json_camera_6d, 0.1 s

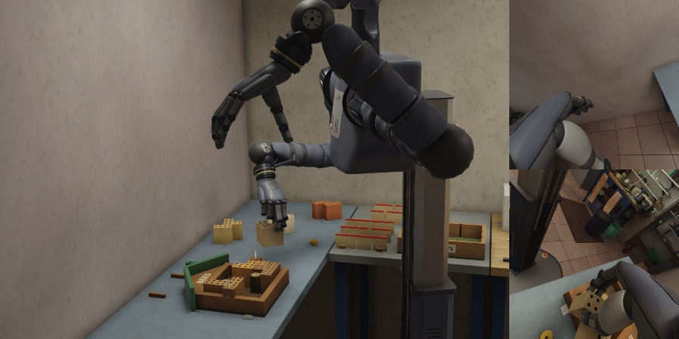R 66 162 1952, 2 97 25, 30 23 -93, 25, tips 15 25 124, 23 65 125, 6 65 125, -10 43 56, -22 42 51. L -1 -55 1167, 4 97 24, 100 -5 5, 96, tips 15 12 123, 21 -106 124, 4 -106 125, -13 -107 122, -28 -104 102. Base. Camera 797, -4 -97 -24
{"right": {"position": [0.066, 0.162, 1.952], "rotation": [0.955, -0.088, 0.283, 0.296, 0.229, -0.927], "gripper": 0.025, "thumb": [0.015, 0.025, 0.124], "index": [0.023, 0.065, 0.125], "middle": [0.006, 0.065, 0.125], "ring": [-0.010, 0.043, 0.056], "little": [-0.022, 0.042, 0.051]}, "left": {"position": [-0.001, -0.055, 1.167], "rotation": [-0.057, -0.238, 0.970, 0.998, -0.052, 0.045], "gripper": 0.096, "thumb": [0.015, 0.012, 0.123], "index": [0.021, -0.106, 0.124], "middle": [0.004, -0.106, 0.125], "ring": [-0.013, -0.107, 0.122], "little": [-0.028, -0.104, 0.102]}, "base": [0.000, 0.000, 0.000]}

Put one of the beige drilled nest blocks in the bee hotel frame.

{"right": {"position": [0.050, 0.173, 1.904], "rotation": [0.846, -0.139, 0.514, 0.533, 0.182, -0.827], "gripper": 0.010, "thumb": [0.017, 0.049, 0.117], "index": [0.022, 0.052, 0.121], "middle": [0.005, 0.054, 0.120], "ring": [-0.011, 0.042, 0.056], "little": [-0.022, 0.042, 0.051]}, "left": {"position": [-0.001, -0.054, 1.166], "rotation": [-0.057, -0.239, 0.969, 0.998, -0.052, 0.045], "gripper": 0.096, "thumb": [0.015, 0.012, 0.123], "index": [0.021, -0.106, 0.124], "middle": [0.004, -0.106, 0.125], "ring": [-0.013, -0.107, 0.122], "little": [-0.028, -0.104, 0.102]}, "base": [0.000, 0.000, 0.000]}
